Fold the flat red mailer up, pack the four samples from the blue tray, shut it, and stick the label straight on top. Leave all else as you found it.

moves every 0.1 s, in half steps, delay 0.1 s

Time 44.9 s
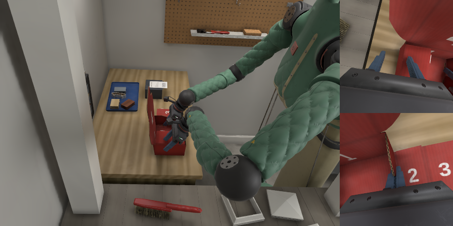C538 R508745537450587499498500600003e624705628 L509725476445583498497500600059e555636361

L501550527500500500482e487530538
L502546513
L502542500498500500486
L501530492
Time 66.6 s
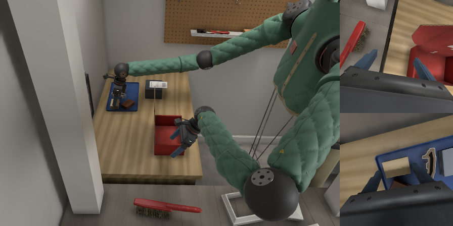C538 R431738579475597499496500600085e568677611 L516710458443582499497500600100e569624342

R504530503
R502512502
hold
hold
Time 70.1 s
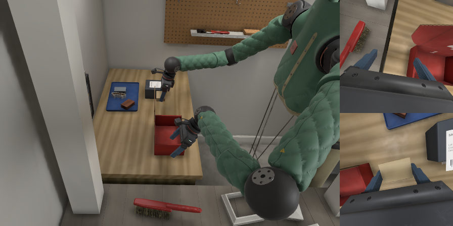C538 R503720569475597499496500600074e615687646 L516710458443582499497500600100e569624342

R530500396
R513500391
R507498390
R505496389
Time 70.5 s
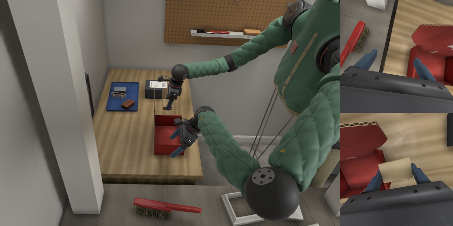C538 R511721548476597499496500600074e612694635 L516710458444583499497500600100e569624342

R507496388e450526416
R507498390
R505496391
R505498391
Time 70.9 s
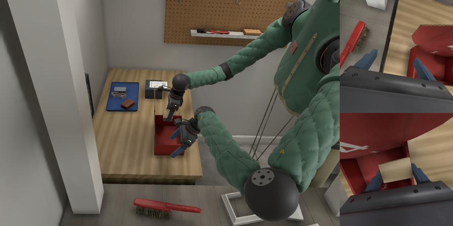C538 R512721524475597500497500600074e603700618 L516710458443582499497500600100e569624342

R505504391
R505510399
R505508438
R503500482
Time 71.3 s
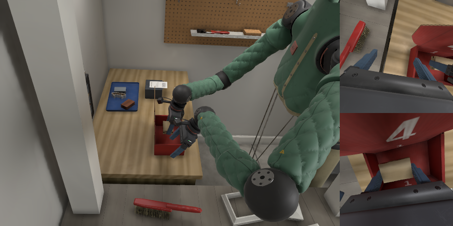C538 R512722501476597500496499600074e596705599 L516710458444583499497499600100e569624342

hold
hold
hold
R502498500
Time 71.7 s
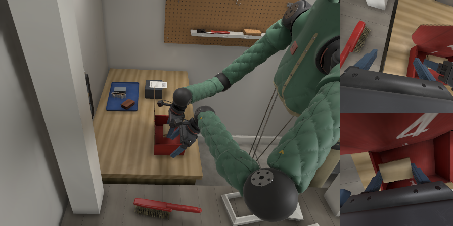C538 R512723498475597499496500600074e596705597 L516710458443582499497500600100e569624342

hold
R502498500
R502498500
hold
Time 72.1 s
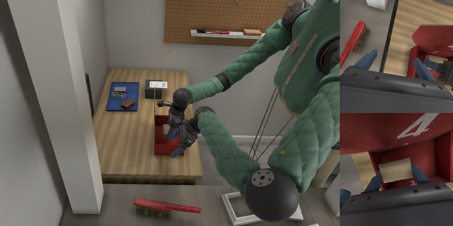C538 R512723498476597499496500600074e596705597 L516710458443582499497499600100e569624342

hold
hold
R502532502e500502500
R502568502500500498500e512506500
R504586503e519512497
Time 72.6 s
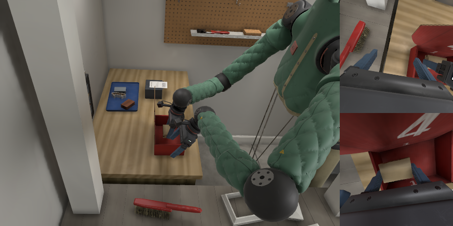C538 R512726498476597499496500600074e596706597 L516710458443582499497500600100e569624342

R502578502e517510495
R502560502500500500500
R502538502500500500510
R502518502
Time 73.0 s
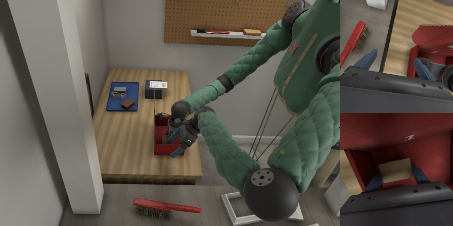C538 R512743498477597500496499600074e601708598 L516710458443582499497500600100e569624342

hold
hold
hold
hold
hold
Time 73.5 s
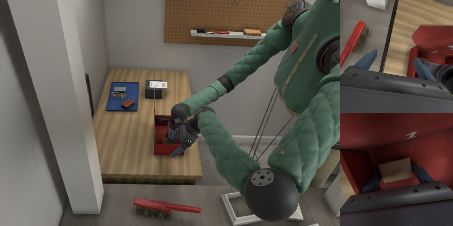C538 R512745498477597500496499600084e601708598 L516710458443582499497500600100e569624342

hold
R502496502
hold
R502496502
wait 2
R504452501
R506408503
R505388505
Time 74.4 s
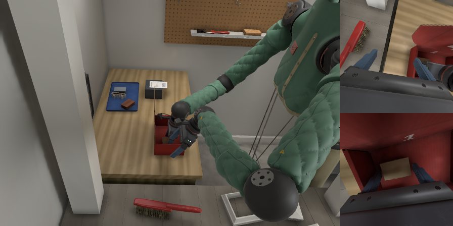C538 R512739498477597500497499600084e601708598 L516710458444583499497500600100e569624342

R505402515500500498482e466480506
R501428551
R499466587
R498490605
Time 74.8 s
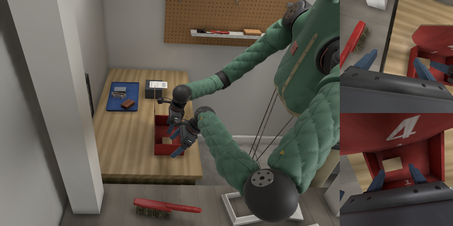C538 R513721506477597500497499600066e596704602 L516710458444583499498499600100e569624342

R497496609
R497498609
R498500605e529474576
R498498605e531472577
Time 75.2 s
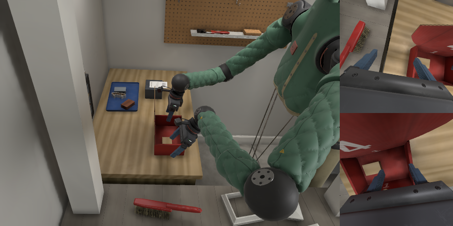C538 R512721528477597500496500600066e603701619 L516710458443582499497500600100e569624342

R498496607e532470573
R497498609e534468571
R495498609e533468567
R486498603e525468557
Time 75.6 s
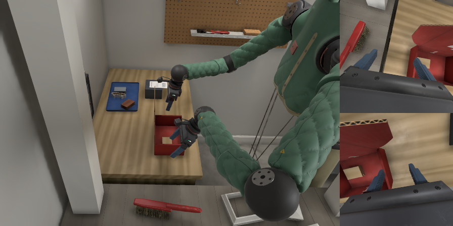C538 R511721551477597500496499600066e611694636 L516710458443582499497500600100e569624342

R471498598500496500500
R446500578500478500500
R425500558500460500500
R408496539500452500500
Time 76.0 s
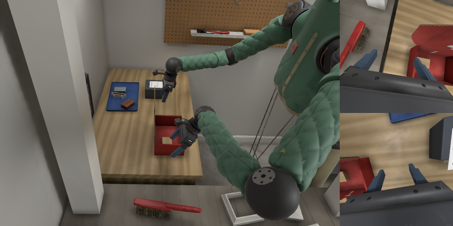C538 R504721569478597498490500599066e615686647 L516710458443582499497500600100e569624342

R401496521500450500500
R398496515500452502500
R398496515500452502500
R402498515500452502500
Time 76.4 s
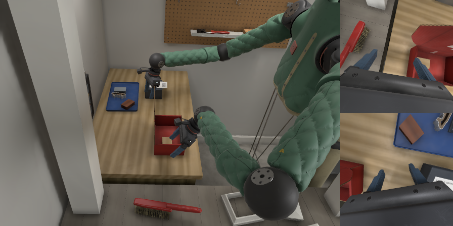C538 R480721576480597489451500587066e602679646 L516710458444583499497500600100e569624342

R402498513500452502500
R404504514500452500500
R408514512500452500500
R437548509502468502500
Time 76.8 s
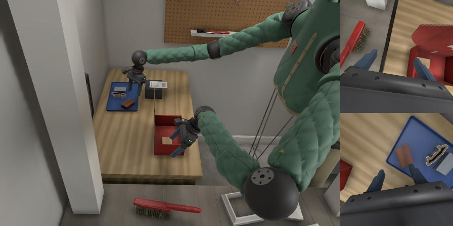C538 R458723579486597482423501564066e585673639 L516710458443582499497500600100e569624342

R469574505
R492556501
hold
hold
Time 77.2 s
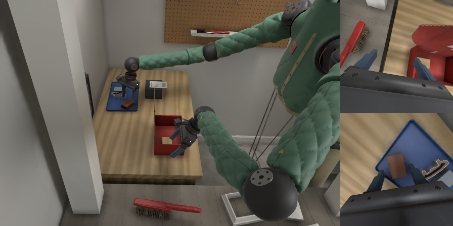C538 R451734580487597481417500556066e579673631 L516710458444583499497500600100e569624342

R504498501
hold
hold
hold
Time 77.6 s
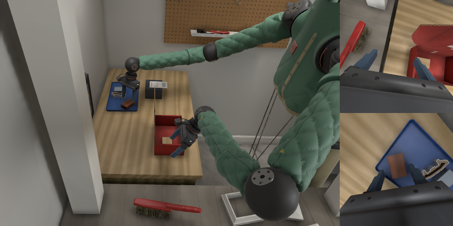C538 R451734580487597482417499556066e579673631 L516710458443582499497500600100e569624341

R502498498
hold
hold
hold
R502522500
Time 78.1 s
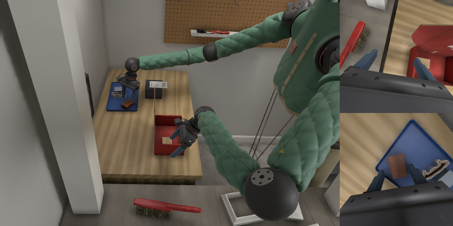C538 R451734579487597482417499556066e579673631 L516710458443582499497500600100e569624342

R500546502
R500550500
R500540500
R504522503500498500500
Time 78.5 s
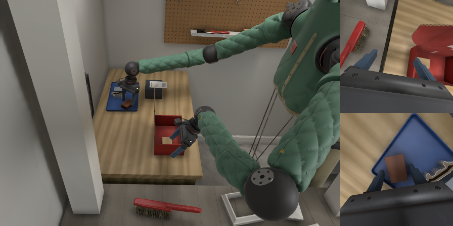C538 R451742579487597481417500556066e579676628 L516710458444583499497500600100e569624342

hold
R502496500
R502496500500502500477
R502496500
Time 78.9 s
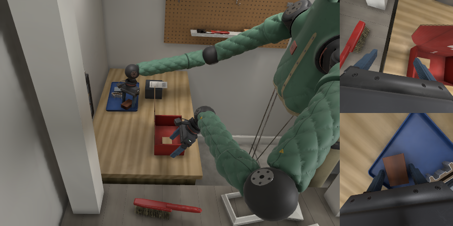C538 R451745580487597481417500556066e579676628 L516710458443582499497500600100e569624342

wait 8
R502496500
hold
hold
R502450500
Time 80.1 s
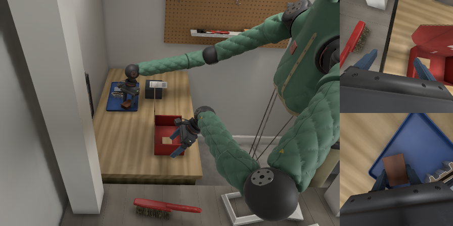C538 R451745580487597481417500556050e579676627 L516710458443582499497500600100e569624342

R504406501
R514390500
R531400495500506500500e501476529
R560430492498524500500
